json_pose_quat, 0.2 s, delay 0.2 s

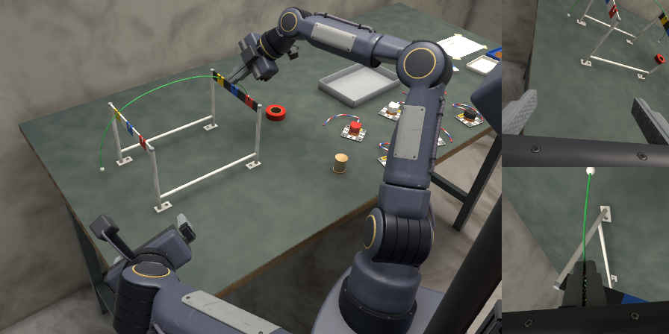R 527 -499 163, 66 10 -74, -64 59 -49, 1. L 451 75 192, 42 -73 -54, -63 -66 41, 110. Camera 167 482 778, 22 -72 -66, -95 -32 4
{"right": {"position": [0.527, -0.499, 0.163], "rotation": [0.339, -0.436, 0.826, -0.116], "gripper": 0.001}, "left": {"position": [0.451, 0.075, 0.192], "rotation": [0.336, 0.846, -0.234, 0.341], "gripper": 0.110}}

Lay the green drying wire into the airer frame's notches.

{"right": {"rotation": [0.338, -0.436, 0.826, -0.115], "gripper": 0.041}, "left": {"rotation": [0.336, 0.847, -0.234, 0.340]}}
